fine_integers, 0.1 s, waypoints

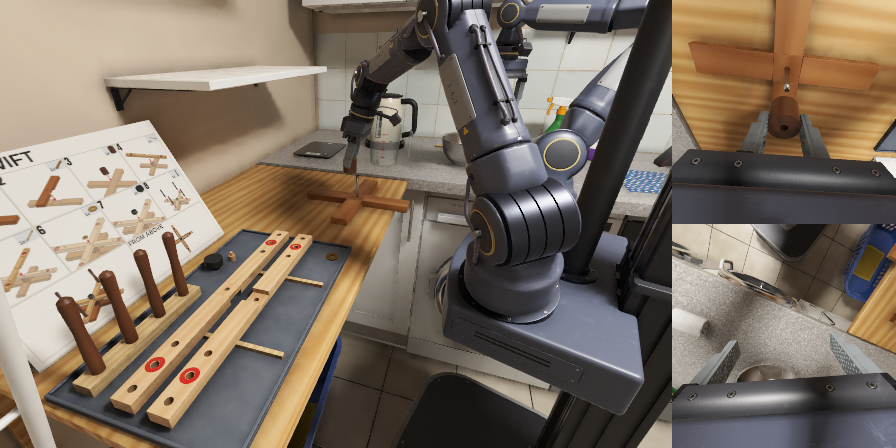R 240 -378 256, 0 0 -100, 72 70 0, 110. L 527 -61 124, 24 7 -97, -27 96 1, 36. Base. Camera 30 700 401, 52 -72 -46, -81 -58 -1
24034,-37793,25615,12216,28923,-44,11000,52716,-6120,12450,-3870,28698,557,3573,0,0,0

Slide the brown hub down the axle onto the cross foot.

24035,-37744,25633,12216,28989,-21,11000,50582,-6563,12254,-3867,28683,566,0,3,-11,-4
